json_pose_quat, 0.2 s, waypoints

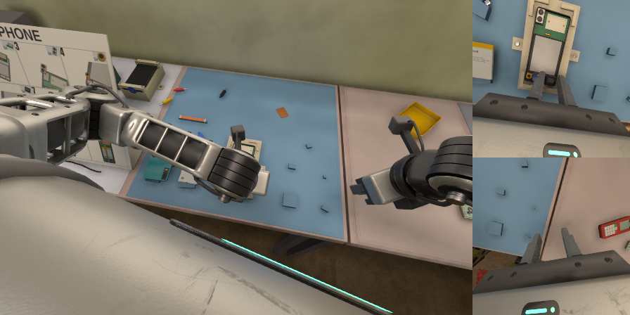R 361 -167 93, 30 5 -95, 62 -77 15, 40. L 296 88 32, 35 6 -93, 16 -99 0, 23. Base. Head 22 60. Camera 102 25 501, 46 19 -87, 38 -93 0
{"right": {"position": [0.361, -0.167, 0.093], "rotation": [0.027, 0.927, 0.341, 0.152], "gripper": 0.040}, "left": {"position": [0.296, 0.088, 0.032], "rotation": [0.014, -0.981, -0.077, -0.180], "gripper": 0.023}, "base": [0.000, 0.000, 0.000], "head": [0.384, 1.047]}

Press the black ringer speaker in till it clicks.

{"left": {"position": [0.297, 0.087, 0.033]}, "head": [0.382, 1.046]}
